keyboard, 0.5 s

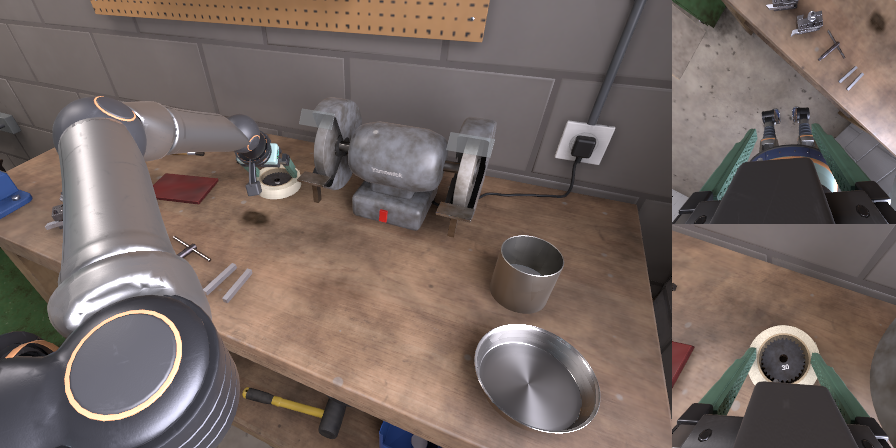R -168 487 775, 7 77 64, 99 0 -12, 80. L -445 225 333, 0 100 0, 94 0 33, 80. Camera 527, -3 64 77, 100 5 0

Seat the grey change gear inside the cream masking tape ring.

R> a2 r25 s5
